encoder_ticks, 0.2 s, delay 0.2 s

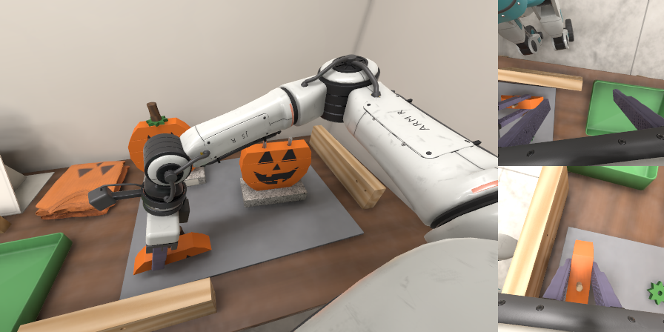R joints 100 21 -105 107 -86 58 5, 410 36 72, 6 32 -95, 98 -18 0, 38. L joints -25 130 46 116 128 -86 49, 360 255 259, 0 0 -100, 0 100 0, 128. Torso joints 316. Base. Head -30 41. Camera 143 -41 494, 66 -38 -65, -50 -87 0
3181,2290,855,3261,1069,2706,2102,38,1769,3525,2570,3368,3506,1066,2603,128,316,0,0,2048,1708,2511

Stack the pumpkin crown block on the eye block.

3264,2469,900,3389,1152,2792,2074,28,1769,3525,2570,3368,3506,1066,2604,128,316,0,0,2048,1708,2511
